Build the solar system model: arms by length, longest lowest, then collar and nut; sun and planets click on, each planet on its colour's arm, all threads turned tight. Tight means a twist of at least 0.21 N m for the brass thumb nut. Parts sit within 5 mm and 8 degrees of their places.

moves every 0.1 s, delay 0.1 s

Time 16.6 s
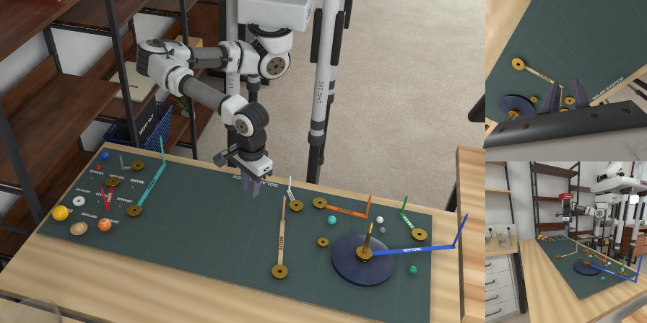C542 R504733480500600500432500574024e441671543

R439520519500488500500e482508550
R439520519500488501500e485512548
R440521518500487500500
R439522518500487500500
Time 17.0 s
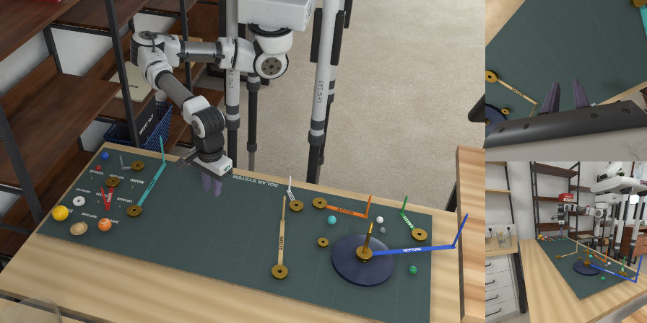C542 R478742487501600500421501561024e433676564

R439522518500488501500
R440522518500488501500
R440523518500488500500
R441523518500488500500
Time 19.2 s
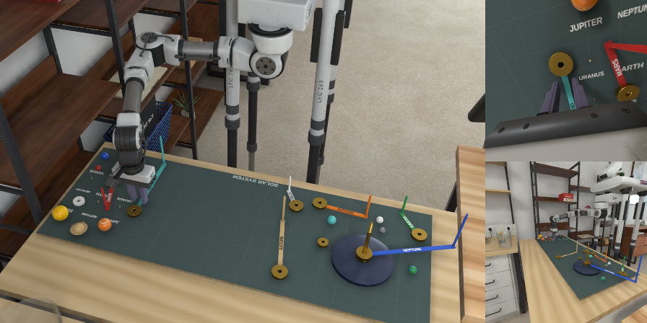C542 R426769503500600500404500528024e430692592

R500505500
hold
hold
R500500500500500500476
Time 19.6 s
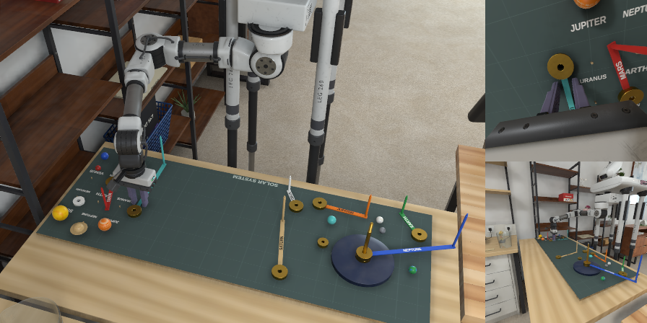C542 R426770503500600500404500527024e430692592

hold
hold
hold
hold
hold
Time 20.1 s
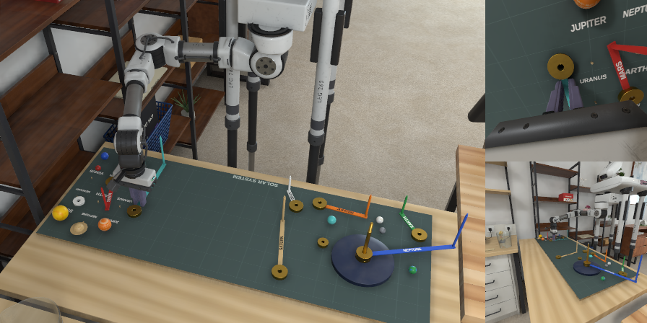C542 R426770503500600500404500527011e430692592

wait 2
R500498500
R500494500
R503486499500499500500
R507480497500497500500
R518476493500492500500
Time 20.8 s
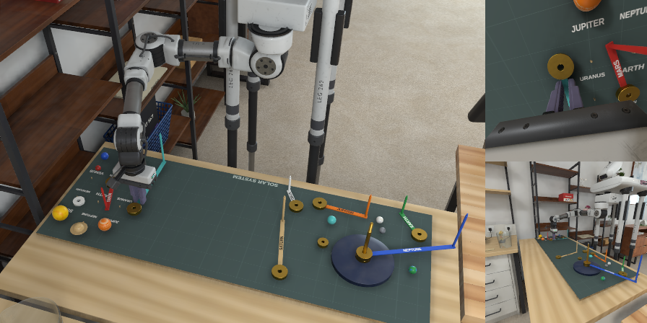C542 R427767502500600500403500526011e430691592

R529475489500487500500e500490491
R539475485500482500500e499491486
R545476482500480499500
R548477481500478500500
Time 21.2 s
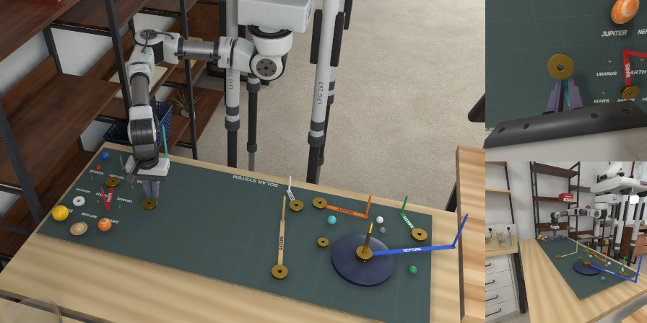C542 R442755496500600500400500502011e430685586

R549482482500478500500
R549482481500478500500
R550483481500478499500
R550484481500477499500
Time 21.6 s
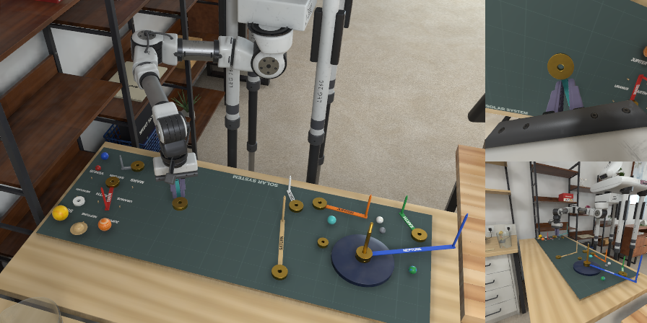C542 R460748490499600501403500474011e430682577

R549485481500477500500
R550485481500477500500
R550485480500478500500
R550486480500478500500
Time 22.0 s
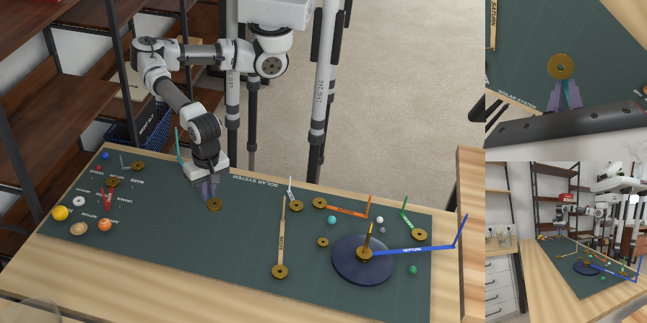C542 R481742482499600501417500444011e433679562

R550487481500478499500e516499457
R550487481500477499500
R550487481500477499500
R550487481499477500500
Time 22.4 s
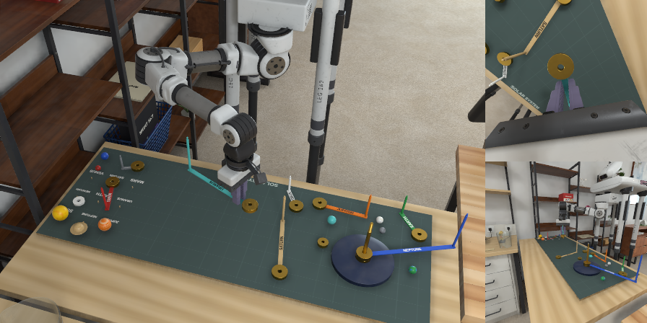C542 R502737475500600501440500420011e439677543

R550489481499477500500
R551489481500478500500
R551489481500478500500
R551489481500477499500
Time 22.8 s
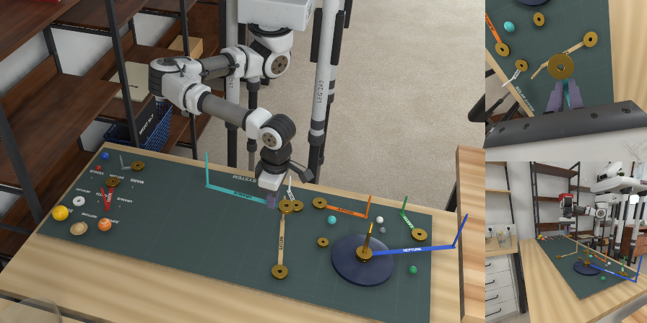C542 R526731466499600501473500404011e455674522

R550489480499477499500
R550490480499477500500
R551491481499477500500
R551492481500477500500
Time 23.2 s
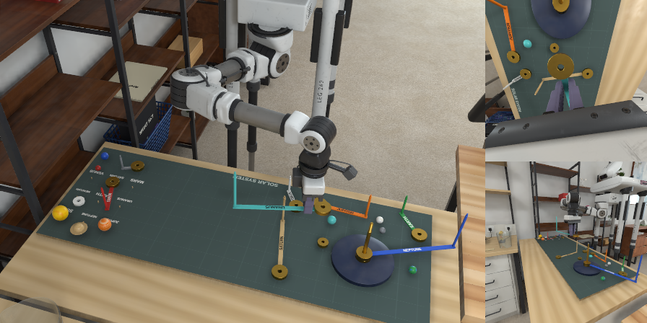C542 R545728459499600500503500400011e467674511

R550493481500478500500
R545495483500480499500
R540496485499482499500
R530498489499486500500
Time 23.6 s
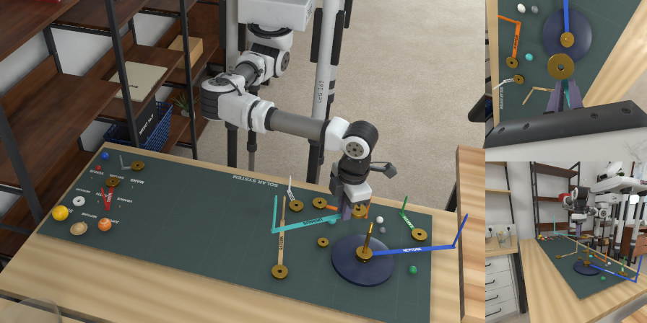C542 R565725452499600500533500406011e486674500

R521500492500490500500
R512502495500494500500
R506503497
R502502499500499499500
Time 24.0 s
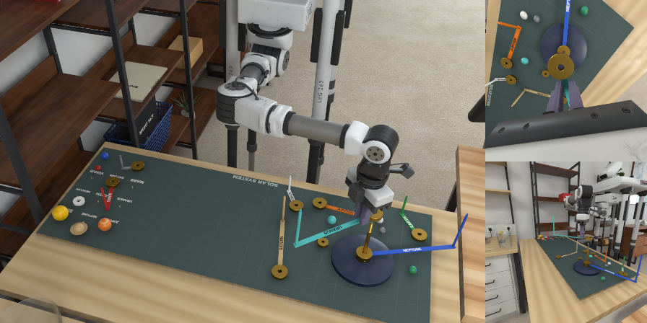C542 R573726449499600500545500411011e496674497

R500501500
hold
hold
R500504501
R500509502
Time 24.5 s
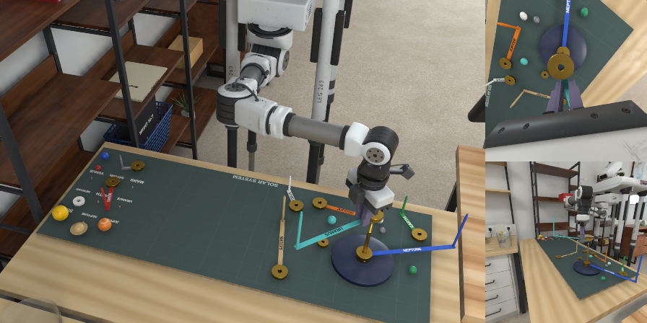C542 R573726449499600500546500411011e496675496

R500513501
R500512500
R500510500
R500509501
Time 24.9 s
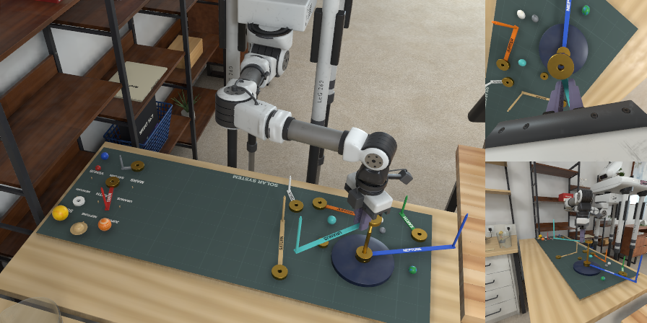C542 R573731449499600500546500411011e495677496

R500510500
R500512500
R500513500
R500512500
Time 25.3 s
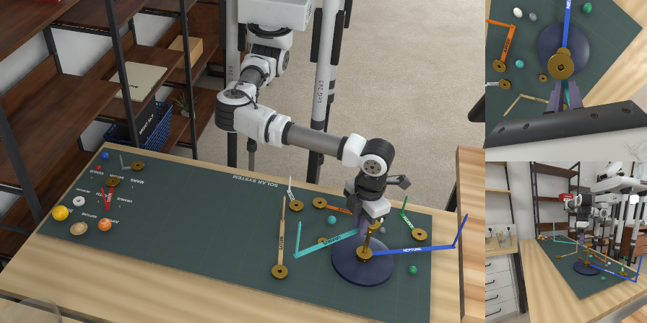C542 R573735449499600500546500411011e495679496

R500510500
R500509500
R500508500
R500508500
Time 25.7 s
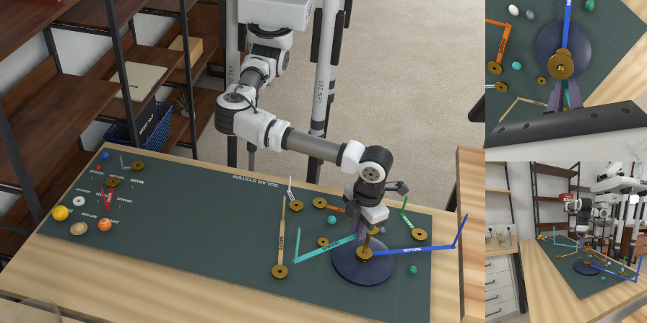C542 R573741449500600500546500411011e495682496

R500512500
R500516500
R500521500
R500524500
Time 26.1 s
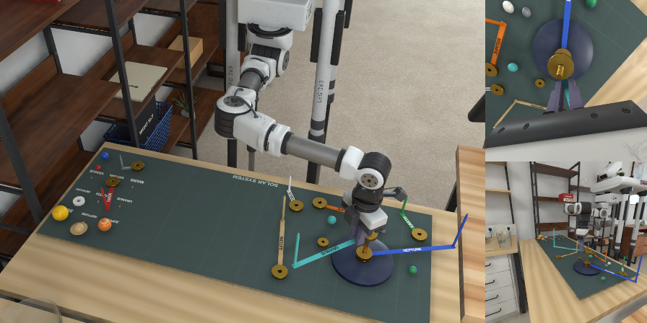C542 R573746449499600500546500411011e495685495

R500525500
R501524501
R500522500
R500519500e501513499
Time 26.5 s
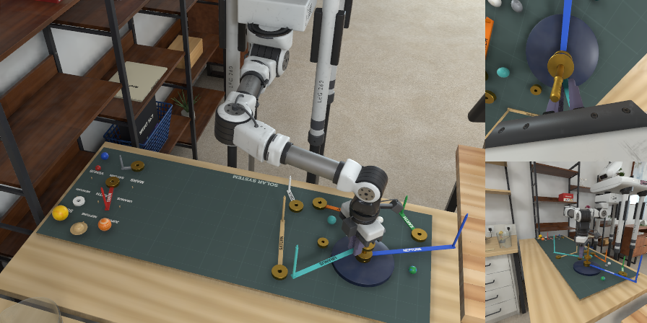C542 R573757449499600500546500411011e495690495

R500512500
R500506500500500500513
hold
R500501501
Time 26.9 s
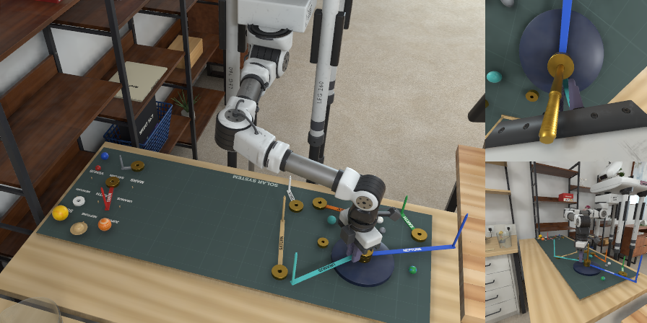C542 R573761449499600500546500411011e495693495

hold
hold
hold
hold
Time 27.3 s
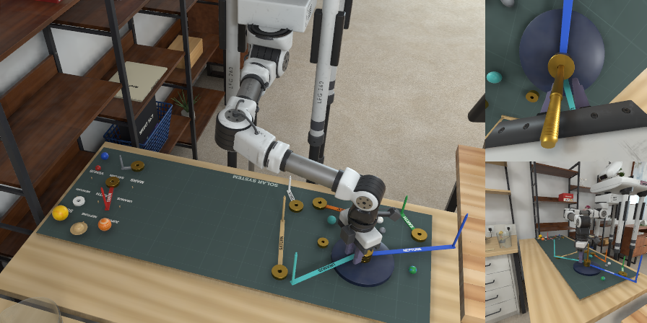C542 R573762449499600500546500411024e495693495

hold
R500497500
R500493500
R500485500
R500476499
R500463499
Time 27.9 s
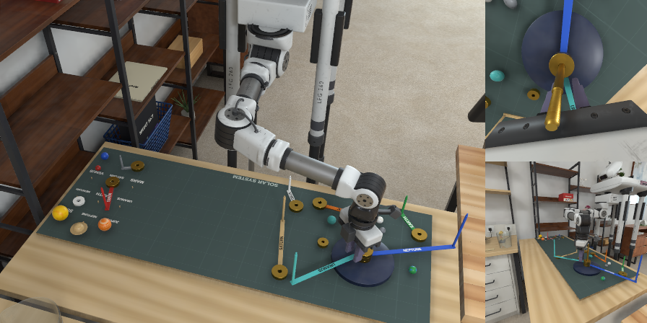C542 R573757449499600500546500411024e495690495

R500454500
R499455501500502500500
R496463501500506500500
R488476501500515500500
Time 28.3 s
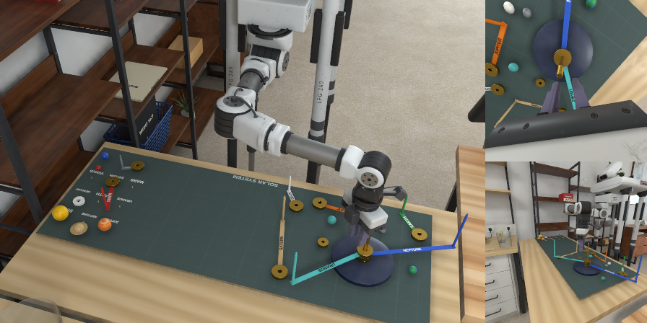C542 R573742449500600500545500411024e494683496

R481486501501525500500
R474494501501534500500
R470499501500539500500
R468503502500541500500
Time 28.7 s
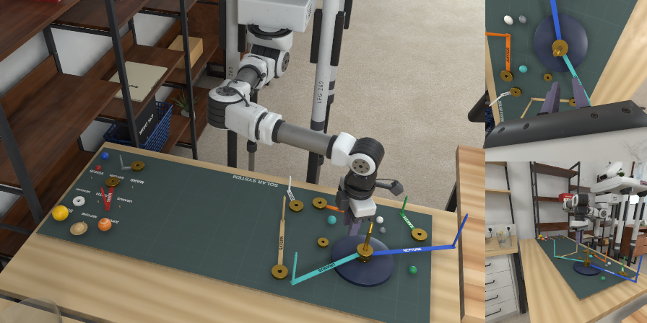C542 R566734449500600500513500401024e489678498

R469504502500542500500e475501511
R470505502500542500500
R469507502500542500500
R469509502500541500500
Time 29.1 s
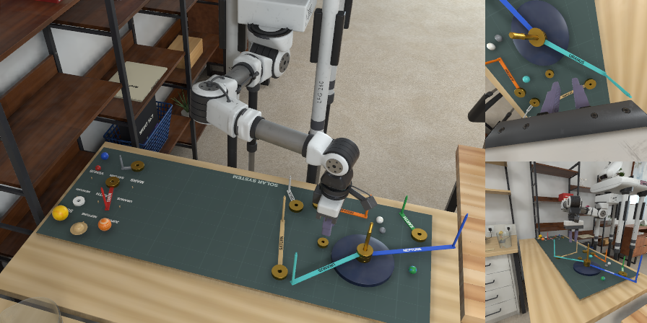C542 R553736450500600500455500411024e478678503

R469511502500541500500
R470513502501541500500
R470516502501541500500
R471520502500539500500
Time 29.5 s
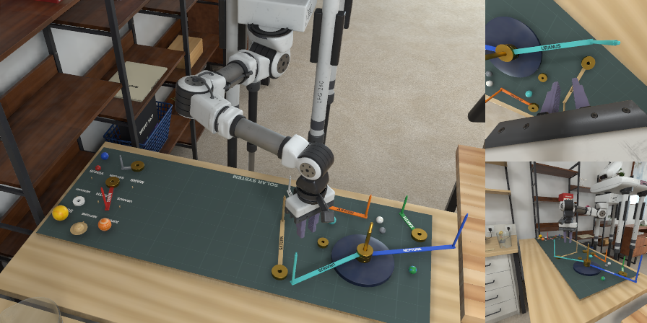C542 R540740451500600500412500452024e469678509

R472524502500537500500
R478529501500529500500
R486532501500519500500
R494531500500509500500
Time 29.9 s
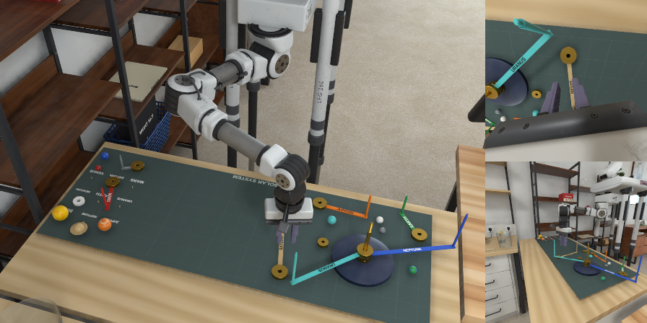C542 R528752451501600500400501504024e461682514

R498526500
R499518500
R500510500
R500504500
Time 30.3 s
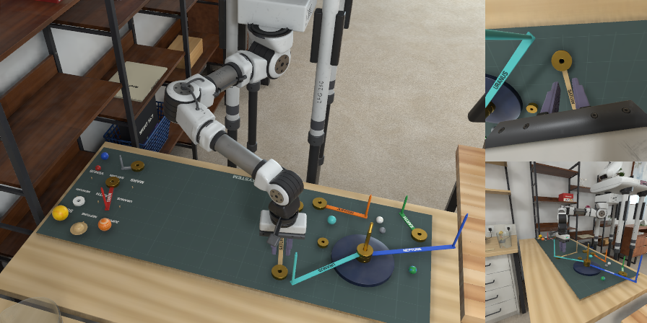C542 R527761452501600500400501509024e461686513

hold
R500500500
hold
R500501500
R500504500
R500508500
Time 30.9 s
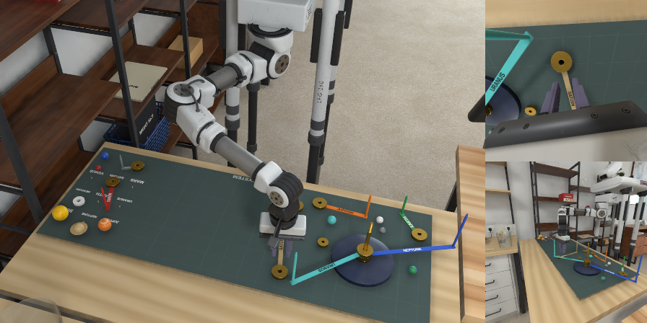C542 R527762452501600500400501509024e461686513

R501512500500500501500
R501514500
R500514500
R500512500
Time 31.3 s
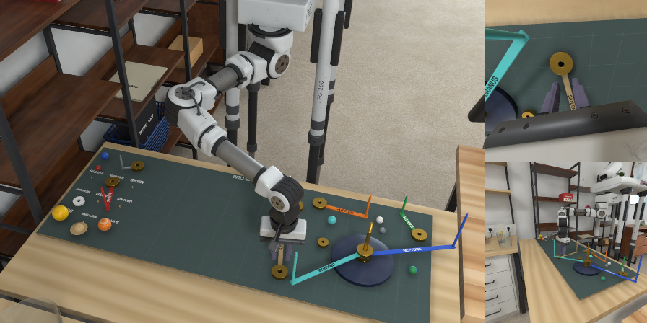C542 R527767452500600500400500509024e462688512

R500508500
R500504500
R500502500
hold
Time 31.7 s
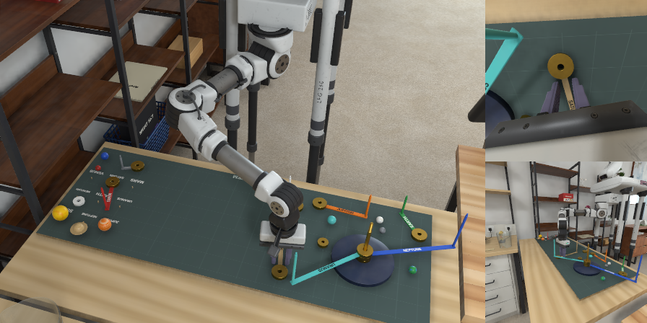C542 R527770452500600500400500509024e462690512

R500500500500501500476
hold
R500500500500500500500
hold
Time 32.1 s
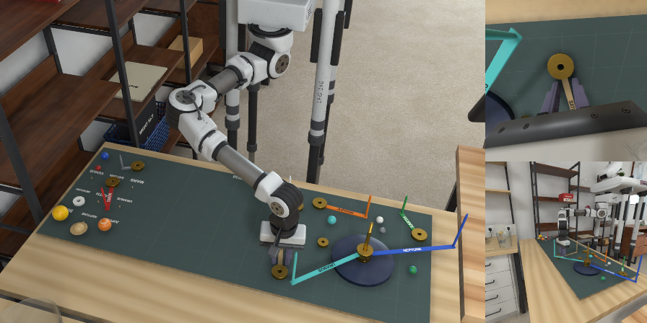C542 R527770452500600500400500510024e462690512

hold
hold
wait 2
R500497500
R500494500
